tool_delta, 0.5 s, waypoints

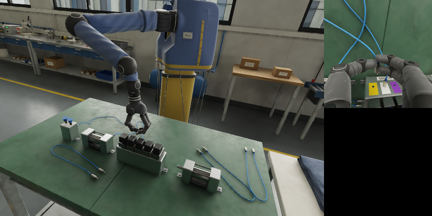R -82 560 786, 15 98 -12, 94 -18 -29, 0, tips 0 -14 159, 15 3 160, -15 12 160. Base. Camera 1473, 3 46 89, 100 -8 0

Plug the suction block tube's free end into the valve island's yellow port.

R476499512496501510500t500520486i500484489m500481490
